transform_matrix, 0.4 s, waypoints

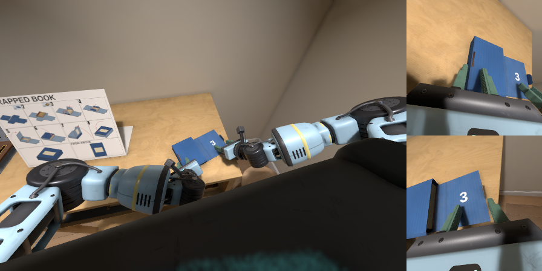R 475 -216 19, 73 25 -64, 25 -96 -10, 60. L 425 -13 39, 79 3 -61, 21 -95 23, 30. Base. Camera 149 -21 573, 58 -17 -79, -28 -96 0
right matrix: 0.642 0.247 0.726 0.475 0.089 -0.964 0.250 -0.216 0.762 -0.096 -0.641 0.019; gripper: 0.060
left matrix: 0.572 0.214 0.792 0.425 0.312 -0.950 0.032 -0.013 0.759 0.229 -0.610 0.039; gripper: 0.030
base: 0.000 0.000 0.000

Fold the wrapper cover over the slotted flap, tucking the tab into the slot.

right matrix: 0.657 0.249 0.711 0.475 0.029 -0.951 0.307 -0.212 0.753 -0.181 -0.632 0.023
left matrix: 0.577 0.215 0.788 0.425 0.307 -0.951 0.035 -0.013 0.757 0.221 -0.615 0.037
